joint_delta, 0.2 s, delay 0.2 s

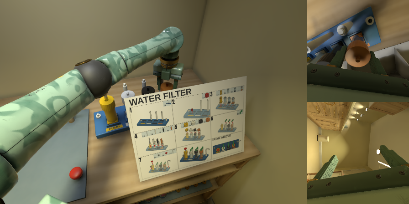R joints 6 22 -120 35 -64 108 -149, -191 -204 744, -79 54 29, 0 -47 88, 110. L joints 82 9 -68 44 105 -115 -109, 616 134 1007, 0 0 -100, 1 -100 0, 55. Torso joints 384. Base. Camera 126 26 1424, 67 23 -71, 33 -94 0

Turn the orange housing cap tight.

R500501500502500500501500 L486493539497472481092497
